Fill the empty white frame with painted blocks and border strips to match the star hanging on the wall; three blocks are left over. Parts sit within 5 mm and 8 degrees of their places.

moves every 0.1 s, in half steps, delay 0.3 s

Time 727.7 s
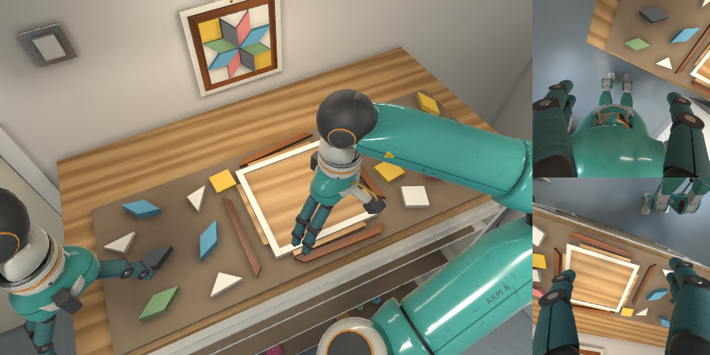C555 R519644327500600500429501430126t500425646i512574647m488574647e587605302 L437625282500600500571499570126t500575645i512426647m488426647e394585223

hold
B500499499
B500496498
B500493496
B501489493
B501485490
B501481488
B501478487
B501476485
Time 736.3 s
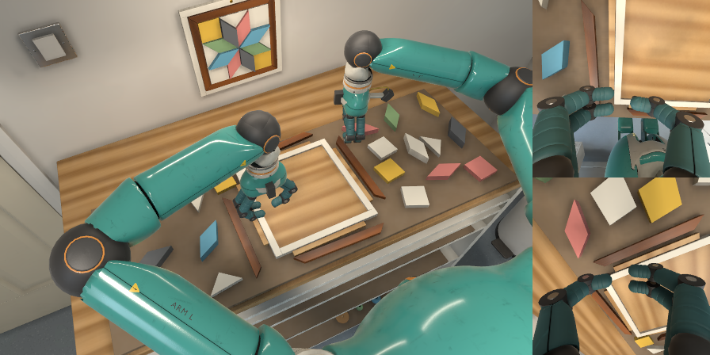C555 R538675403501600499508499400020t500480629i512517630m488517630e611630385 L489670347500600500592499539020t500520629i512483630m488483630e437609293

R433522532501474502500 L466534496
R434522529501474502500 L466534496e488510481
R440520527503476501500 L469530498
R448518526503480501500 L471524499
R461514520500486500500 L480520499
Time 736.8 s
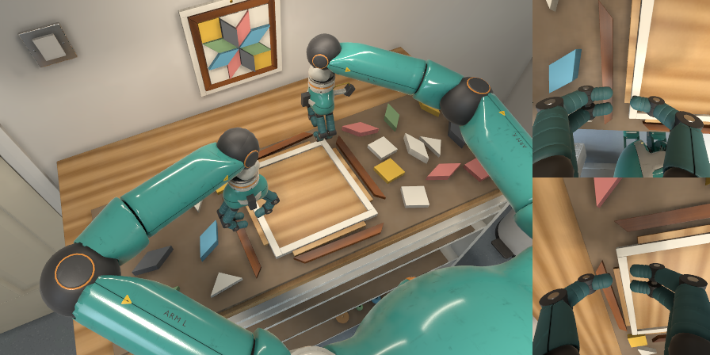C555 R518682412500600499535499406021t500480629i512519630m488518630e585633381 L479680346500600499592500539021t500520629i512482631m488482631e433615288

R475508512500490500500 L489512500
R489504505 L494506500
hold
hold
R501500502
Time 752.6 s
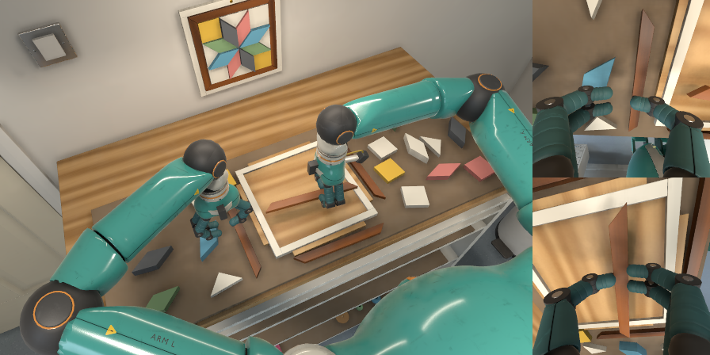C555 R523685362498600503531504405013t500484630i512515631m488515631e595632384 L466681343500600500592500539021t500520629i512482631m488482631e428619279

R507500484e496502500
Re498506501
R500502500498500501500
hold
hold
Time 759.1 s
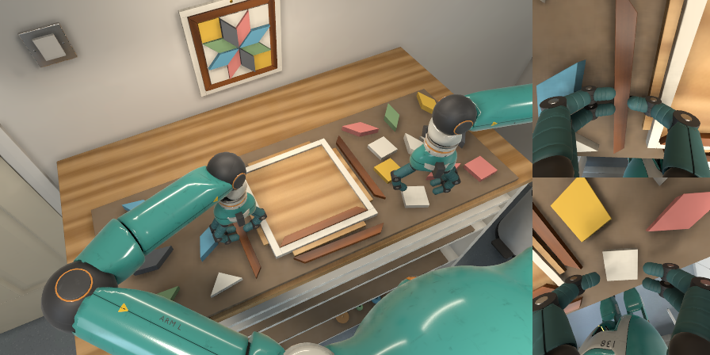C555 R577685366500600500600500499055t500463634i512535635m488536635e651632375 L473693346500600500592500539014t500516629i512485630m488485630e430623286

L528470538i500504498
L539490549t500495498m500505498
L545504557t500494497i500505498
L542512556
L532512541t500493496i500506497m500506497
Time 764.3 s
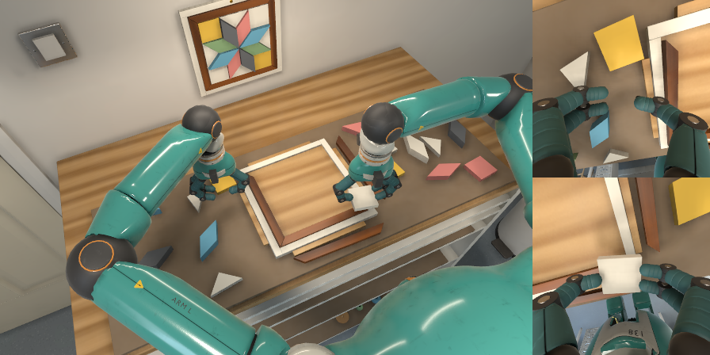C555 R538681358500600500598500521046t500467630i512530630m488530631e604635386 L460683367502600500600498508032t500525629i512476631m488476630e434623296

R406518480501484502500 L458502508501514502500
R414522481501486502500 L463502509501514502500
R427520484501488502500 L468502506500512500500
R445512488501492502500 L478502505500510500500
R465506493499496503500 L486502502501506502500
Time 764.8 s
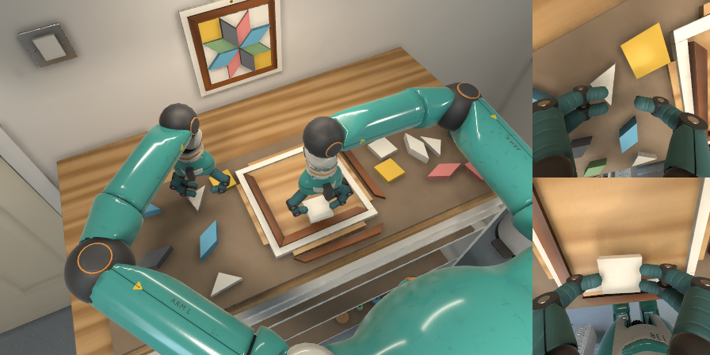C555 R512684352501600500594499535046t500467630i512530630m488530631e579636379 L449684369501600500600499493032t500525629i512476631m488476630e434624296

R484502498499498503500 L494500500
R496500500
hold
hold
R500494500 L500498500t500495500i500505500m500505500
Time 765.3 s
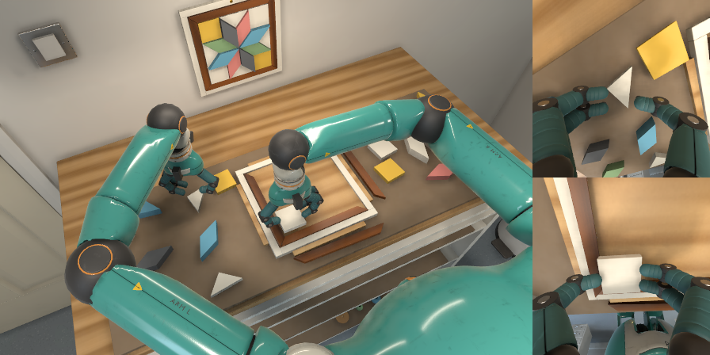C555 R502686350500600500592500540046t500467630i512530630m488530631e572637376 L445684370500600501599500487032t500525629i512476631m488476630e433625296

R502488499 L503496501
R505484502 L511494500500496500500
R510482504 L523494499500492500500t500499499i500501499m500500499
R519484510 L542494498500484500500t500499500i500501500m500501500
R527488513 L561496497500476500500t500501500i500501500m500501500
R534494514 L576498497500472500500t500499499i500503499m500504499
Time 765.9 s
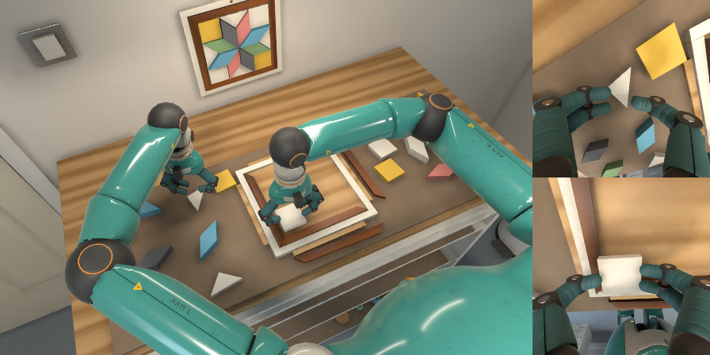C555 R502684350500600500592500540046t500467630i512530630m488530631e573635376 L446683370500600501599500489023t500520629i512481631m488480630e434624296

R536496515 L583498497500470500500t500499500i500501500m500501500
R536498515e536492514 L585498496500468500500t500499500e521486524
R536500515e536494514 L585500496499468498500t500500501i500499501m500499501e522484528
R534502514 L578500496499470498500
R531502513499498498500 L568502496500474500500
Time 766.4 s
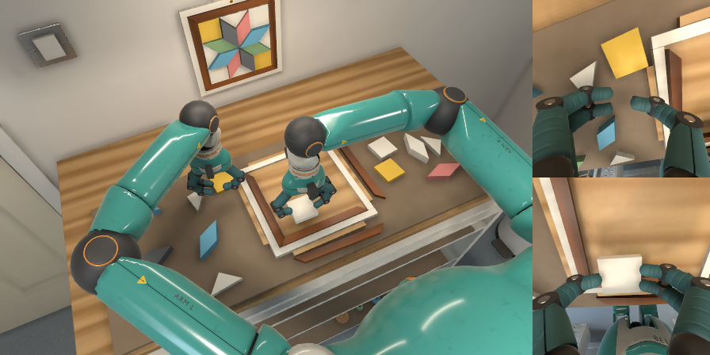C555 R511681354499600500592501540046t500467630i512530630m488530631e581634380 L465682369500600501599500513020t500520629i512482630m488482630e437622301

R522498511 L549498499500480500500
R513500505 L532500498500488500500
R505500502 L514502498500494500500
hold
hold
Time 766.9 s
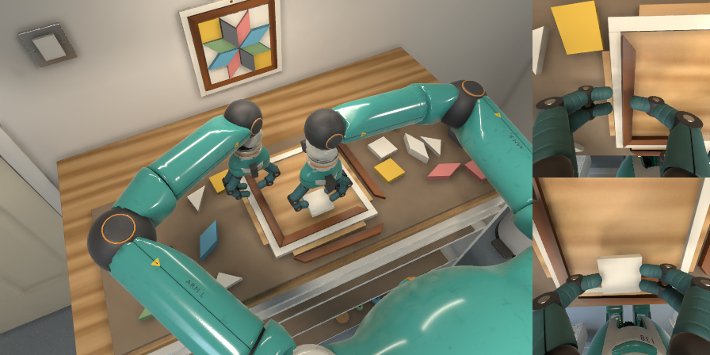C555 R518681357500600500591500541046t500467630i512530630m488530631e588634382 L483682368500600500593500536021t500520630i512482631m488482631e441620307

hold
Rt500506499i500495499m500494498 L503502503496500510500
L507504506489498522500
L509506507488498524500
L509510505488498524500
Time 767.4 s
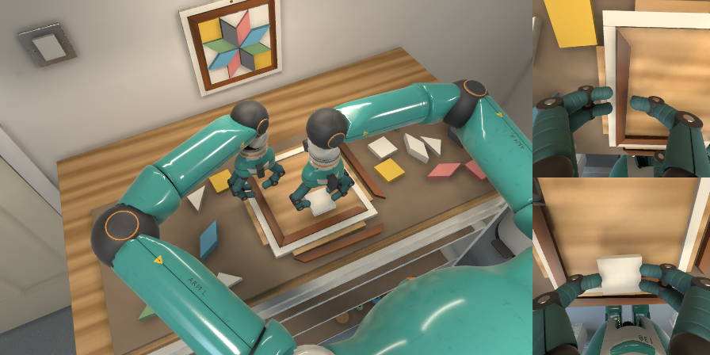C555 R519681357500600500591500541046t500467630i512530630m488530631e588634382 L484683368497600499593503538021t500520630i512482631m488482631e443620308

L503518501493498516500
L497524497
L494526496
L495524498
L495520498
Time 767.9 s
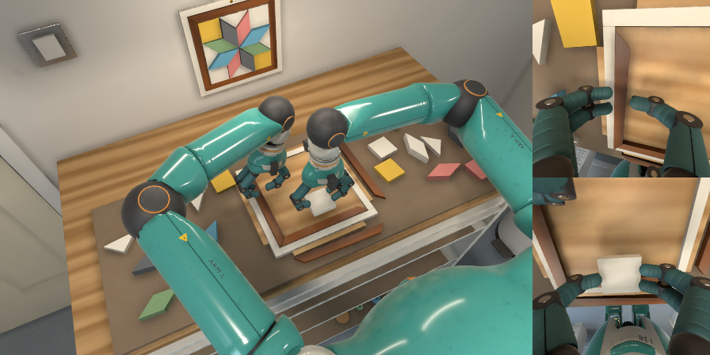C555 R519681357500600500591500541046t500467631i512530631m488530631e588634382 L485687369481598491590521538021t500520630i512482631m488482631e450620316

L497512499
hold
hold
L500500500t500496500i500504500m500504500
Lt500495500i500505500m500505500
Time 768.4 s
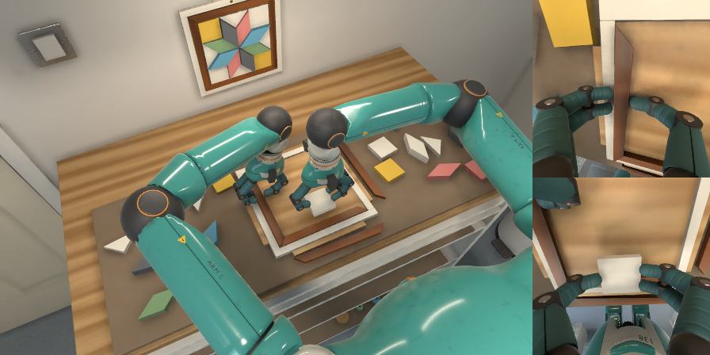C555 R519681357500600500591500541046t500467631i512530631m488530631e588634382 L484691369481598491590521538021t500520630i512482631m488482631e449622316

Lt500495500i500505500m500505500
Lt500496500i500505500m500505500
Lt500500499i500501499m500501499
Lt500498498i500503498m500502498
L500500500
L500492500t500496498i500503499m500503499
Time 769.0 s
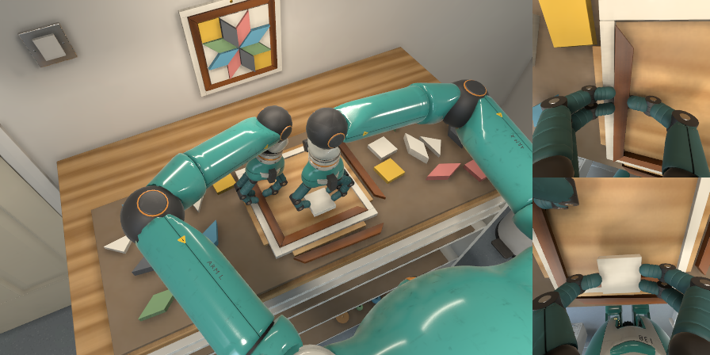C555 R519681357500600500591500541046t500467631i512530631m488530631e588634382 L484691369481598491590521538014t500516630i512485632m488485631e449622316

L500480500
L500470500502500495500i500503499
L498466501504500490500t500496498i500504499m500504499
L498472501505500487500t500495497i500505498m500504498
L498482501505500487500
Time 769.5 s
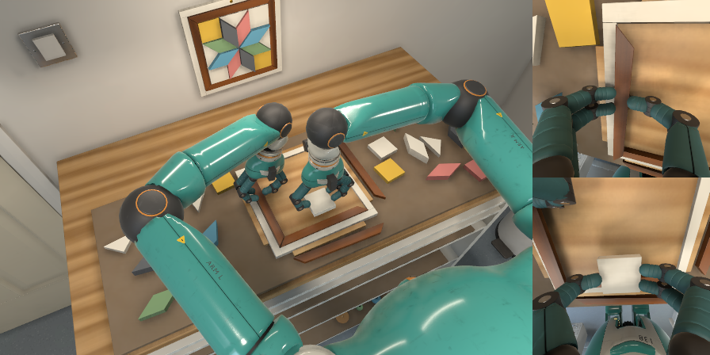C555 R519681357500600500591500541046t500467631i512530631m488530631e588634382 L484687369482598492590519538013t500516629i512486631m488486631e449621315

L499498503505500487500t500494496i500505497m500505497
L499510503505500487500
L498518501505500487500
L498518501506500489500e484508483
L498510501504500494500e491500489
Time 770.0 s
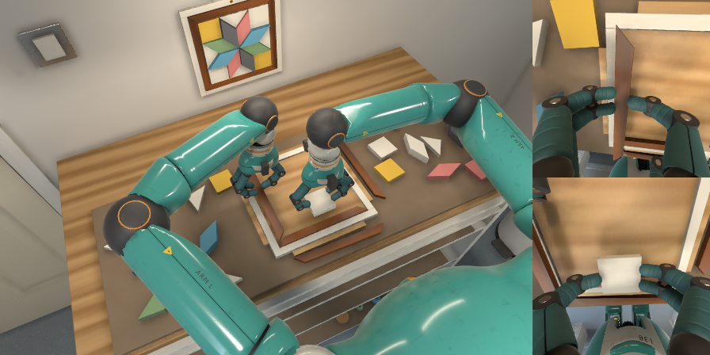C555 R519681357500600500591500541046t500467631i512530631m488530631e588634382 L484684369494600497592506539013t500516630i512486631m488486631e444621310

hold
hold
hold
L500506500499498498500
L498512501
L498514501
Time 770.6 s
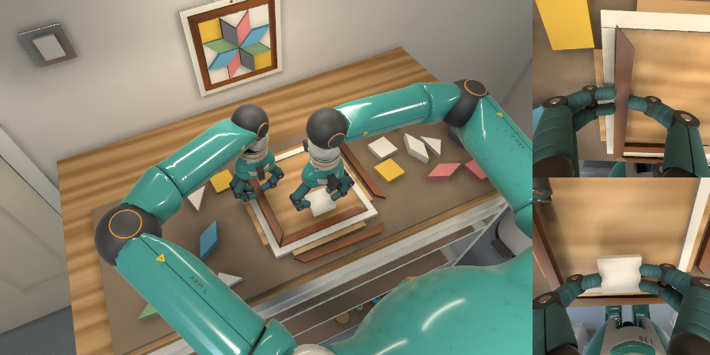C555 R519681357500600500591500541046t500467631i512530631m488530631e588634382 L484686369500600500592500539013t500516629i512486631m488486631e442622308

L500512500
L500512500
L499512498
L497510499
L497506499t500495497i500504498m500504498
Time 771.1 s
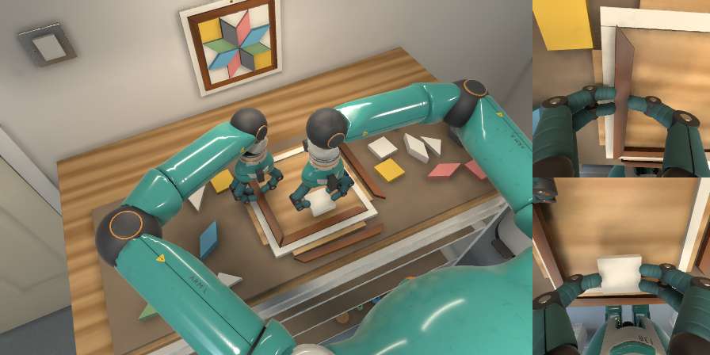C555 R519681357500600500591500541046t500467631i512530631m488530631e588634382 L483689370500600500592500540013t500516629i512486631m488486631e441624308

Lt500498499i500501499m500501499
Lt500501500i500499500m500499500
Lt500502500i500498500m500497500
Lt500503500i500497500
Lt500502500i500497500
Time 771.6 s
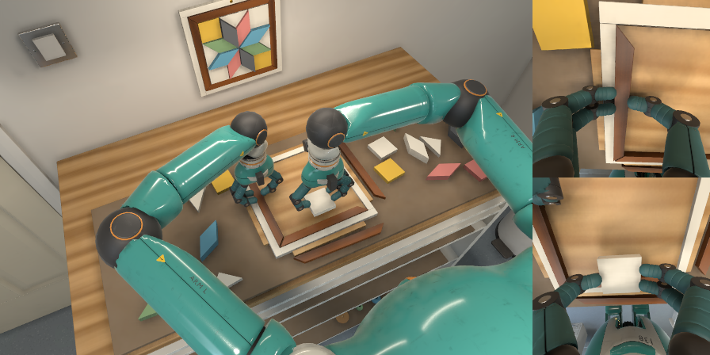C555 R519681357500600500591500541046t500467631i512530631m488530631e588634382 L483691369500600500592500540013t500516630i512486631m488486630e441624308

hold
L500492500m500499500
L498482501t500503500i500496500m500496500
R497500497 L490472502500504500500t500506500i500493500m500493500
R490500496 L477470501500510500500i500494500
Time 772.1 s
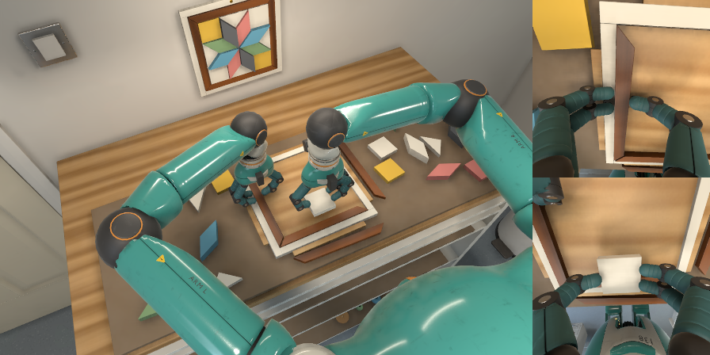C555 R519681357500600500591500541046t500467631i512530631m488530631e588634382 L483691369500600500592500540019t500519630i512483631m488483631e441624308

R480502493 L457474500500518500500
R471506488 L440480501500524500500
R465510484 L427488502500528500500
R464514485 L418496501500532500500
R464516485 L416502502500534500500
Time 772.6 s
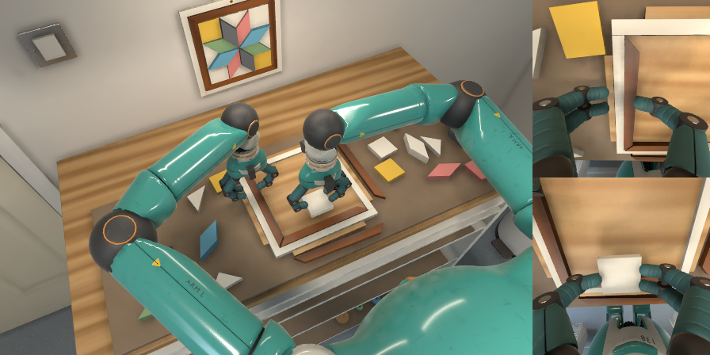C555 R516682356500600500591500541046t500467631i512530631m488530631e584634381 L476684369500600500595500531031t500524629i512477631m488477631e439622304

R464514485501500502500 L417504503500534500500
R466510486 L424504503500532500500e490504485
R471508486 L434504501500528500500e493500488
R478504489 L451502501501520502500
R487502495 L470502499501512502500
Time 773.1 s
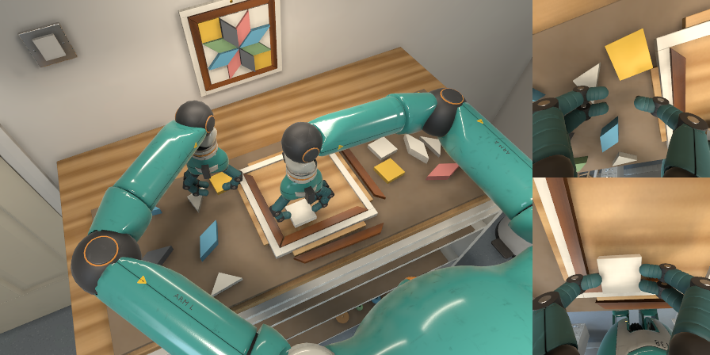C555 R506685352500600500591500541046t500467631i512530631m488530631e575636377 L454683370501600500600499501031t500525629i512476631m488476631e434624298

L487500501500506500500
R497500499 L496500502
R500500500
hold
hold
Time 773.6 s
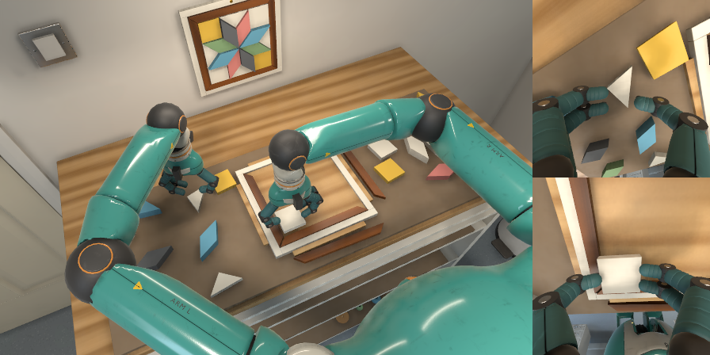C555 R502686350500600500591500541046t500467631i512530631m488530631e572636376 L444684370501600500599499487031t500525629i512476631m488476631e434625296

R500506500 L500510500
R500512500 L500520500
R500514500 L500528500
R500512500 L500528500
R500510500 L500526500
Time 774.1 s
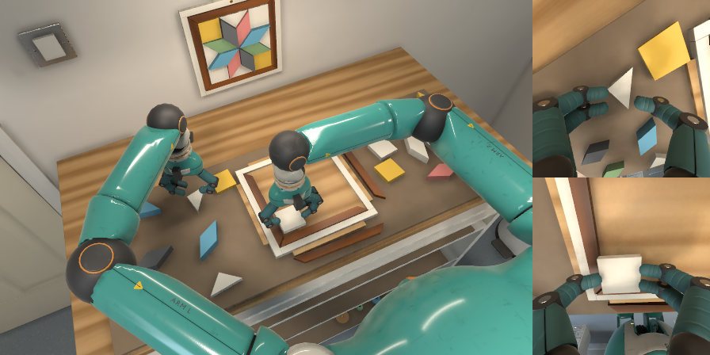C555 R502687350500600500591500541046t500467631i512530631m488530631e572636376 L444685370500600500599500487031t500525629i512476631m488476631e434625296

R499510498 L500520500
R499508498 L500514500
R499506498 L500508500
hold
hold
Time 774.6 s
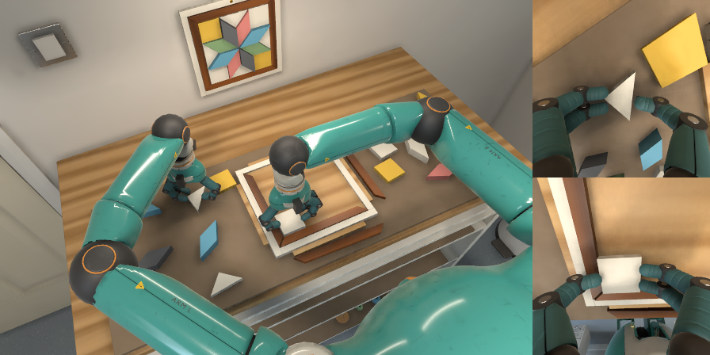C555 R502690350500600500591500541046t500467631i512530631m488530631e572638376 L444692370500600500599500487031t500525629i512476631m488476631e433628297

Rt500505498i500497499m500496498 Lt500495500i500504500m500504500
Rt500502500i500499500m500499500 Lt500494500i500505500m500505500
Rt500499501i500501500m500501500 Li500505500m500505500
Rt500499502i500502500m500502500 Lt500501500i500505500m500501500
Lt500500499i500501499m500502499
Rt500499501 Lt500498498i500503498m500503498
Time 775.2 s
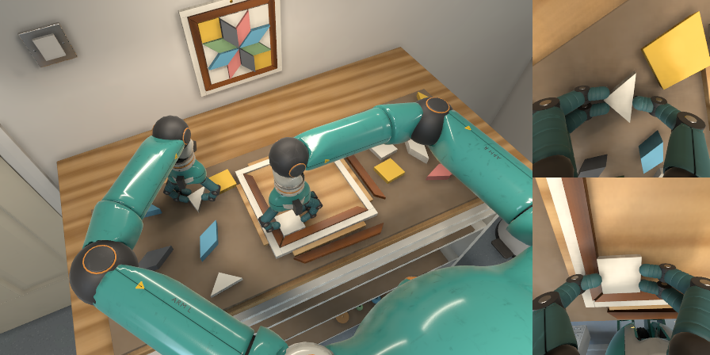C555 R502691349500600500591500541046t500467631i512530631m488530631e572638376 L444692370500600500599500487025t500521630i512479631m488479631e433628297

R500500500 L500500500t500496498
R500494500t500498501 L500490500
R500486500 L502476499500502500500i500503499m500504499
R506478509498500501500t500500499i500502502m500501502 L512462497501506502500
R516474517499500503500t500505497i500496500m500496500 L526456494500510500500
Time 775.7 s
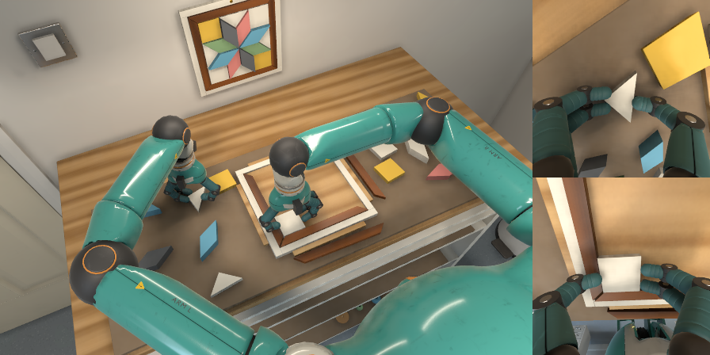C555 R502690349500600500591501541048t500466632i512532631m488532631e572638376 L444692370500600500599500487025t500522629i512480631m488479631e433628297

R528476532500500504500t500513497i500488500m500488500 L548462491500518500500t500496498
R539484542498500505500i500488499m500489499 L568474487500528500500
R548492554497500503500t500507499i500493499m500494499 L584484483498534501500
R552494559497500503500t500503500i500495500m500495500 L590490483500536500500m500504498e511484511
R553498561497500503500t500502500 L592496482499536498500t500495498i500504498
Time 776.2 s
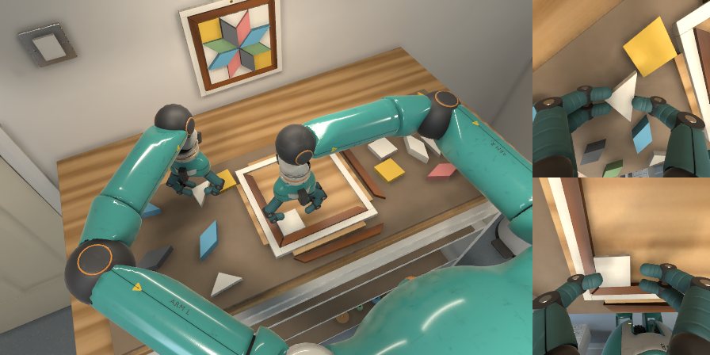C555 R506684355497600499591503541037t500472630i512526631m488526631e580636379 L452683369500600500597500476025t500522629i512480631m488480631e434624296

R553500562500502504500i500497500 L593500479499538498500
R553502562500502504500t500503500m500498500 L595502479499538498500
R551500561497500503500t500500499i500498499m500498499 L594500481500538500500
R553500561497500503500t500502500i500499500m500499500 L594502481500538500500m500505498
R553502561500500504500 L591502480499538498500
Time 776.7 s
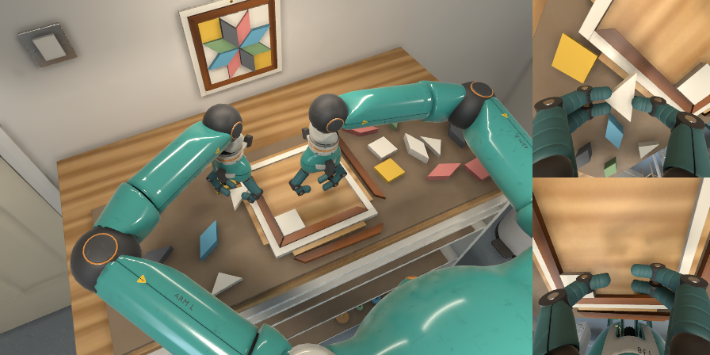C555 R520684371493600497591507540024t500478630i512519631m488519631e599637385 L477681363500600500583500444025t500522629i512480631m488479631e437622301

R553502561500500504500t500501500 L591508480499536498500e532498541
R553504561497500503500 L591516480500536500500e540496544
R549504556497500503500 L586520482500534500500
R542504550500500504500 L576516484499530498500
R530502535500500504500 L556512488499522498500
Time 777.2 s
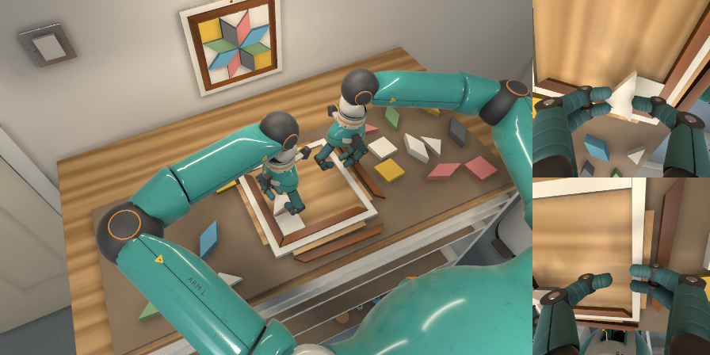C555 R534684388489599495591512540021t500480630i512518631m488518631e616639386 L503683358500600500559501419025t500522629i512480631m488480631e446621312

R520502522 L534506493499514498500
R509500511 L516502498
R502500504501500502500 L504500500500502500500
hold
hold
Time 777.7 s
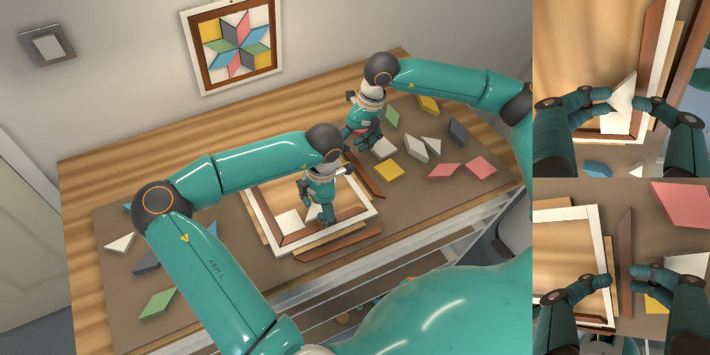C555 R543685398486599494591515540021t500480630i512518631m488518631e623640385 L518686355500600500540500408025t500522629i512480631m488480631e453623319

R498510496 L500506500493500499500t500493497i500505497m500506497
R498522496 L500512500486500497500t500491496i500507497m500508497
R499530498 L498514501486500497500
R500532500 L498514501488500498500i500508497
R499528498 L499514498m500509496
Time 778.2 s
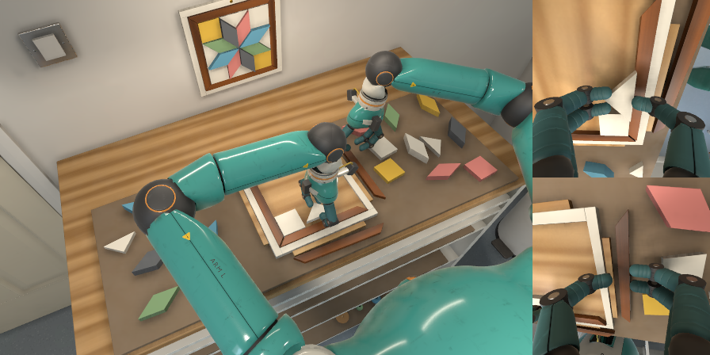C555 R543686398485599494590516540021t500480630i512518631m488518631e624641385 L519687355501600497539497408025t500522629i512480631m488480631e453624320

R500522500 L501512497
R500514500 L503508497
R500508500 L501504497
L501502497
hold
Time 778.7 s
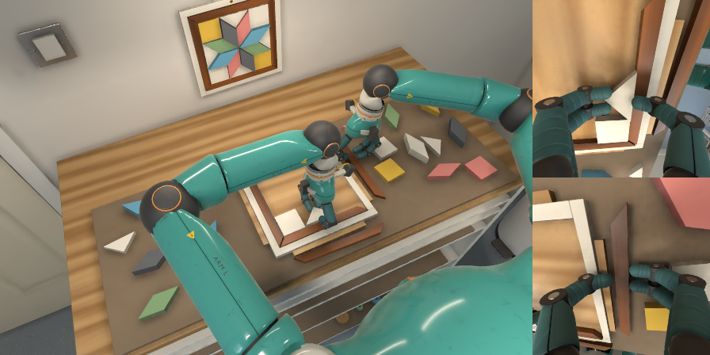C555 R543693398485599494590516540021t500480630i512518631m488518631e624644385 L519690354502599490539490409024t500522630i512481631m488480631e454627321

Rt500504500i500496500m500496500 Lt500493496i500506497m500506497
Rt500505500i500495500m500495500 Lt500497499i500502499m500502499
Ri500495500m500495500 Lt500501500i500499500m500499500
Rt500504500i500495500m500495500 Lt500502500i500498500m500498500
R500500500499500498500t500501498i500498498m500498498 Lt500503500i500497500m500497500
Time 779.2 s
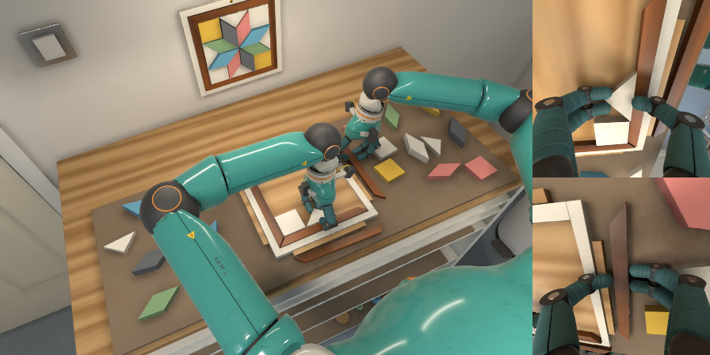C555 R543694398485599494590516540018t500482629i512517631m488517631e624645385 L519690354502599490539490409024t500522630i512481631m488480631e454627321

Rt500505496i500495497m500495497 Lt500502500i500497500m500498500
Rt500508494i500493495m500493495
Ri500494497m500494497
R500498500t500509496i500493497m500493497
R500488500t500509495 L500490500
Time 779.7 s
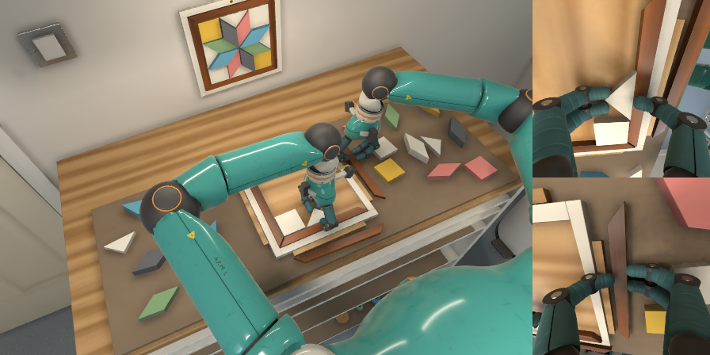C555 R543694398486599494591515540014t500483629i512514630m488514631e624645385 L519690354502599490539490409029t500524630i512478631m488477631e454627321

R499474498 L502480499
R494462496 L508468493507500501500
R485458491 L518462480513500505500t500496500i500504500m500504500
R474472483 L533468465516502507500t500496499i500502499m500502499e513462501
R465488478501500497500 L548476453517504504500t500496500i500503500m500503500e523460504
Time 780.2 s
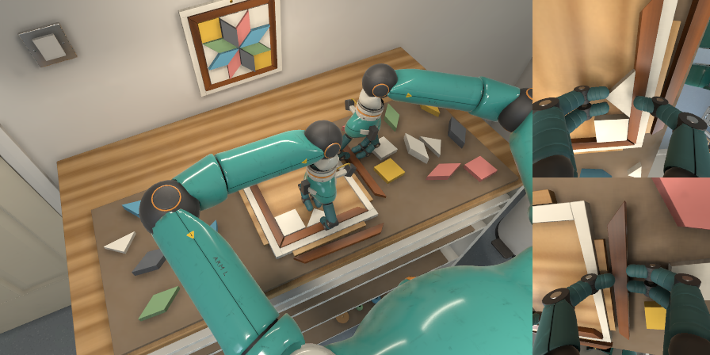C555 R543691397486599494591515540014t500483629i512514631m488514631e624643385 L519688354502599490539490409030t500524630i512477631m488477631e454626321

R462504475 L552488447517504504500t500498499i500502499m500502499e528470510
R462512475 L551496449515504505500t500495498i500504498m500504498e535476516
R470512480 L540498460515504505500t500501500i500501500m500501500
R482506488 L526500474515502505500t500498499i500503499m500503499
R491500495502500499500 L513498488t500501501i500500501m500500501
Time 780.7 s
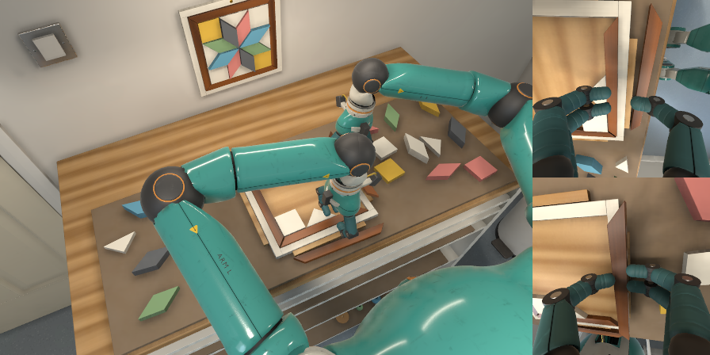C555 R535686393487599494591514540014t500483629i512514631m488514631e616641386 L528681344497600505537505407023t500520629i512480631m488480631e458617322

L503500497502500499500t500501501
Li500499501m500499501
hold
hold
R502502499499500498500
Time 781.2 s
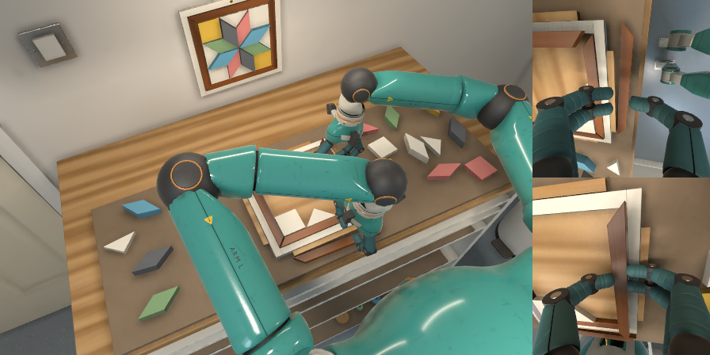C555 R531687389488599495591513540014t500483629i512514631m488514631e612642386 L535681338494599515535516408019t500519629i512482630m488482630e464613324

R504506498501500497500
R502506499
R502508499
R500510500
R500510500
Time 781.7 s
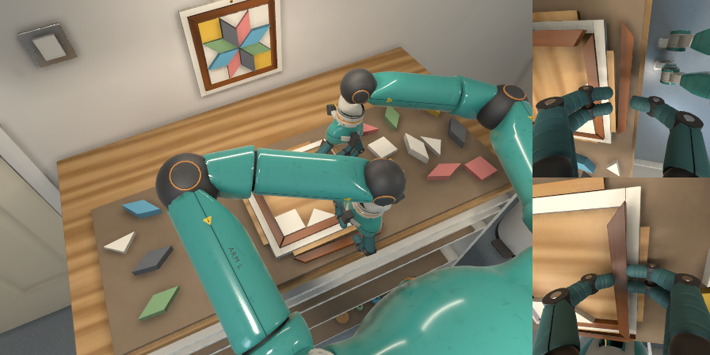C555 R531688389489599496591512540014t500483629i512514631m488514631e612642386 L535681338495599514535515408021t500520629i512482631m488482631e464613324

R497506499
R497504499
R497504499500502500500
R500504500
R502504499
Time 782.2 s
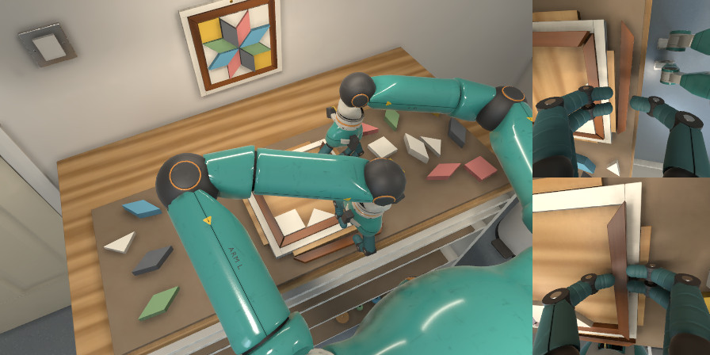C555 R531690389489599495591512540014t500483629i512514631m488514631e612643386 L535681338495599514535515408021t500520629i512482631m488482631e464613324

R502504499t500507496i500494497m500494497
Rt500502499i500498499m500498499
Rt500499500i500501500m500501500
R501500502t500498500i500502500m500502500
Rt500497500i500503500m500503500
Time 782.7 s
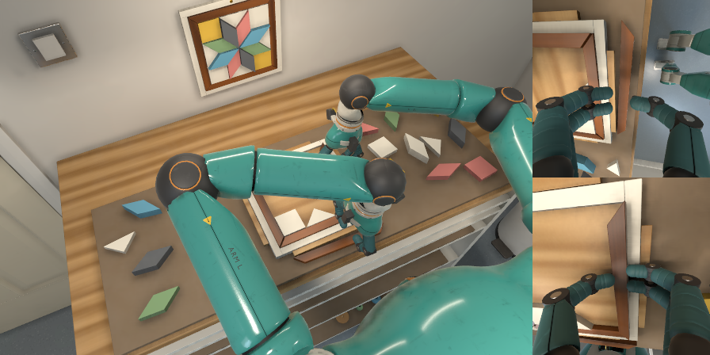C555 R531691389489599496591512539014t500483630i512514631m488514631e612643386 L535681338495599514535515408021t500520629i512482631m488482631e464613324

Rt500498500i500503500m500503500
Rt500499500
R500492500t500501500
R502482499t500497500i500504500m500504500e502484499 L503502501
R507474501501498497500t500489501i500512500m500512500 L503504501
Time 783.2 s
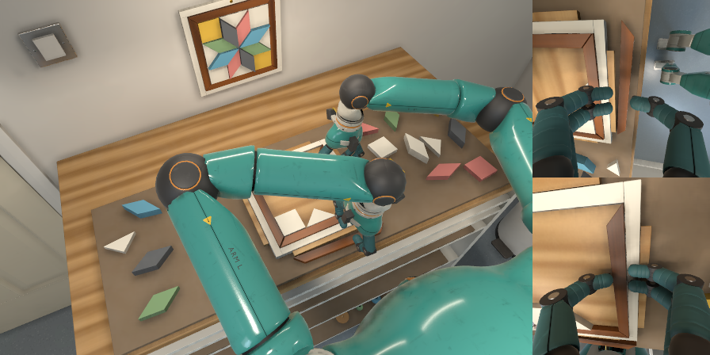C555 R531691389489599496591512539019t500481630i512517631m488517631e612643386 L535681338495599514535515408021t500520629i512482631m488482631e464613324

R514472507t500483504i500517504m500517504 L504504500
R528478515500496496500 L505506502
R542482519502494495500t500491503 L506504504
R551488525502494495500 L505504502
R555494525500494496500i500502501 L504504500
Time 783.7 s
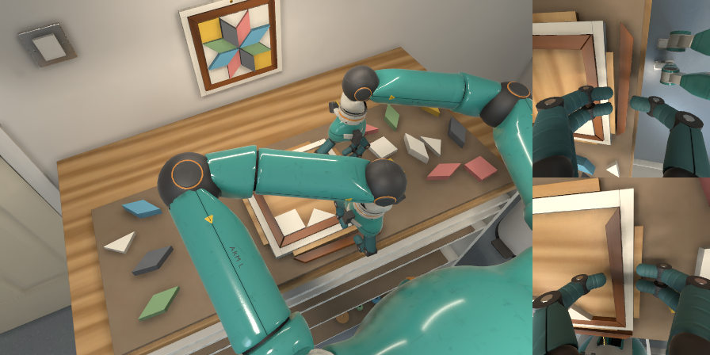C555 R534686390490599496591510540043t500469632i512529633m488529633e612640386 L535682338495599514535515408021t500520629i512482631m488482631e464613324

R558500526501494497500t500501500 L505506502
R558502526503492497500t500501500
R557504529502492495500t500500501 L505504502
R554504528502494495500t500499500 L505504502
R551504525503494497500 L503506503
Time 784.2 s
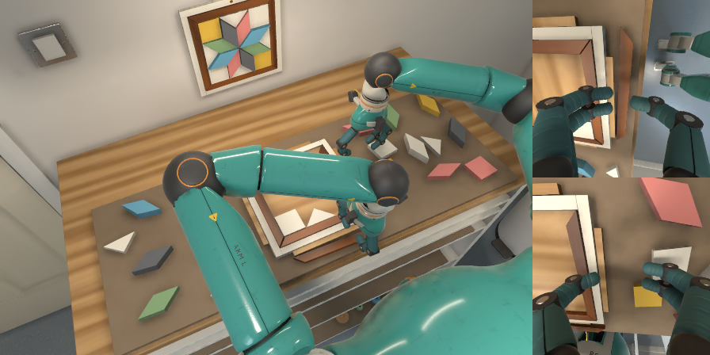C555 R550684398495600498588506547054t500464634i512535635m488535635e625638385 L537683339495599514535515408021t500520629i512482631m488482631e466614326

R546502522503494497500 L503504501
R535502516500496496500 L503502501
R521500509500498496500
R510500504 L500502500
R503500501
